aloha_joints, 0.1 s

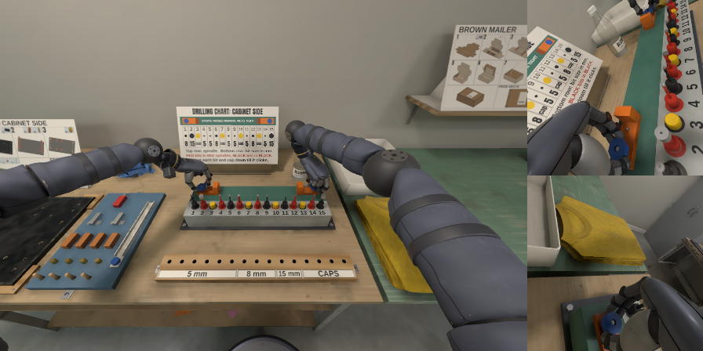R joints 89 8 -104 40 90 -116 163, 610 -197 107, 0 0 -100, -69 -72 0, 24, tips 14 27 125, 24 66 126, 6 66 125, -10 43 56, -22 42 51. L joints 91 51 -102 84 109 -44 -28, 611 231 108, 0 -1 -100, -62 79 -1, 23, tips 16 -25 124, 24 -62 125, 6 -64 126, -10 -43 56, -22 -42 51. Torso joints 662. Base. Camera 134 0 581, 75 0 -66, -1 -100 0
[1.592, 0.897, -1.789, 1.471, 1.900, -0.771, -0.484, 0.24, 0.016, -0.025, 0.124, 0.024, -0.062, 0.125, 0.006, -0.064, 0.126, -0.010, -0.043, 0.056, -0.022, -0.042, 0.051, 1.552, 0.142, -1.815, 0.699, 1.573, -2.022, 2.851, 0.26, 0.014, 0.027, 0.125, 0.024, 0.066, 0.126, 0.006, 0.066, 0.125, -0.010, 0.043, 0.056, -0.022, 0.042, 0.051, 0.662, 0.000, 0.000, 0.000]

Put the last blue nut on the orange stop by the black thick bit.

[1.604, 0.900, -1.805, 1.485, 1.867, -0.758, -0.430, 0.28, 0.016, -0.022, 0.124, 0.024, -0.065, 0.125, 0.006, -0.067, 0.126, -0.010, -0.044, 0.055, -0.022, -0.042, 0.051, 1.554, 0.146, -1.817, 0.715, 1.567, -2.019, 2.841, 0.29, 0.014, 0.024, 0.125, 0.023, 0.069, 0.126, 0.006, 0.069, 0.125, -0.010, 0.043, 0.056, -0.022, 0.042, 0.051, 0.662, 0.000, 0.000, 0.000]
